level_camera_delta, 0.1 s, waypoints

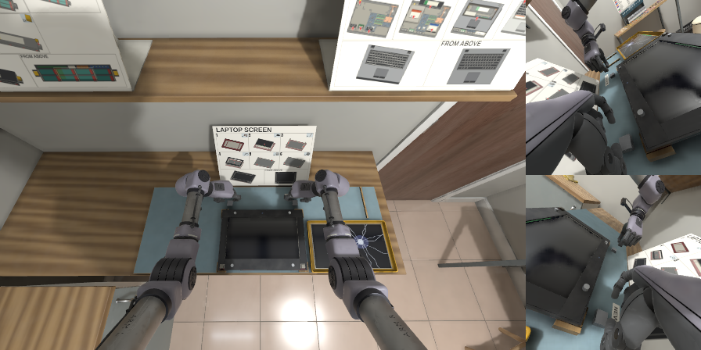R 146 866 293, -7 100 0, -98 -7 19, 19, tips 15 22 108, 23 70 110, 5 43 74, -11 40 66, -27 37 59. L -150 866 293, 7 100 0, -98 7 -19, 19, tips 16 -23 108, 23 -70 109, 5 -43 74, -11 -40 66, -27 -37 59. Base. Head 0 64. Camera 917, 0 90 43, 100 0 0

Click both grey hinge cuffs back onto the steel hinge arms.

R499524500500501500501t500500500i500500500m500500500r500500499l500499499 L499525501499498501501t500500500i500500500m500500499r500500500l500501499 B500501500
